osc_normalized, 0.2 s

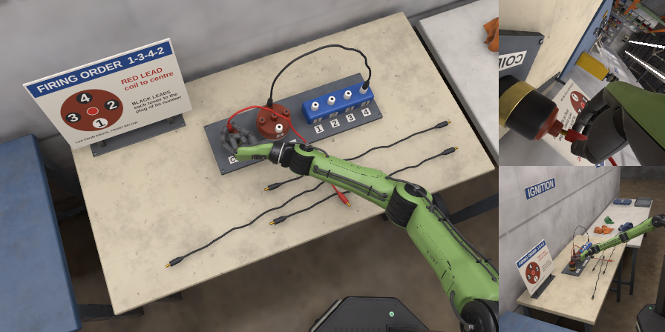R 577 -667 141, 58 -81 -6, 81 58 -2, 10, tips 15 34 124, 24 58 126, 6 60 124, -10 43 56. Base. Camera 509 -193 1242, 1 -32 -95, -100 -2 0

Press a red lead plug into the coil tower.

[0.010, 0.001, 0.008, 0.000, 0.000, 0.000, 1.00, 0.000, 0.000, 0.000, 0.000, 0.000, 0.000, 0.000, 0.000, 0.000, 0.000, 0.000, 0.000, 0.000, 0.000, 0.000]
